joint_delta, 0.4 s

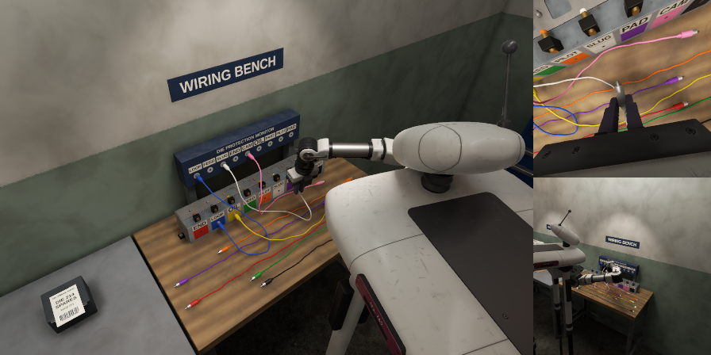R joints 52 103 -85 122 -85 82 58, 676 79 991, 17 4 -98, 22 -98 0, 13. Torso joints 656. Base. Camera -212 439 1872, 73 -19 -65, -26 -97 -1

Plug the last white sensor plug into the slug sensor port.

R462435414466413453410487 B500500500
